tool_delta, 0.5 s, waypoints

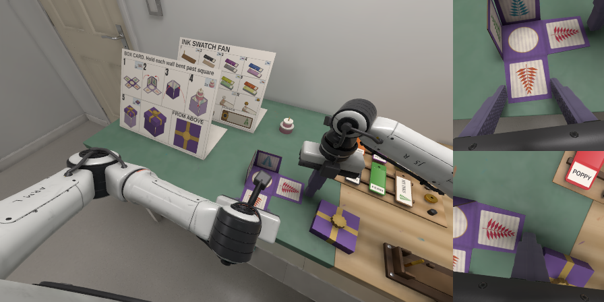R 247 468 274, 0 100 -4, 94 -2 -34, 0. L 70 474 225, 22 82 53, 92 0 -39, 78. Base. Camera 491, 0 73 68, 100 0 0

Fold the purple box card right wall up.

R501497512498500500500 L500499503500500500494 B500500500
